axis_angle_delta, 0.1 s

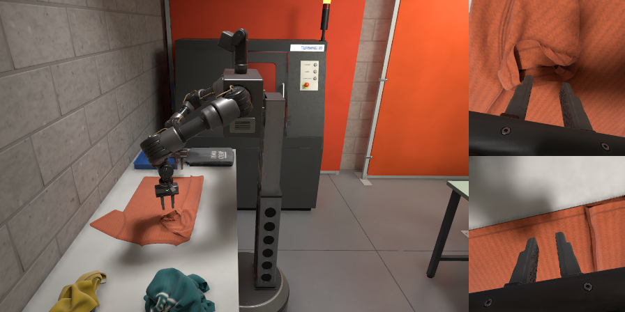R 424 -288 82, 1 0 -100, -100 2 -1, 24. L 414 171 78, 1 0 -100, 95 32 0, 36. Base. Camera 108 1546 934, -2 -92 -39, -100 2 1

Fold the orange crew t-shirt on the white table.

right position: 0.0 0.0 0.0
left position: -3.1 -0.9 -0.9; rotation: 0.01 -0.01 1.00 6.0
base: 0.0 0.0 0.0
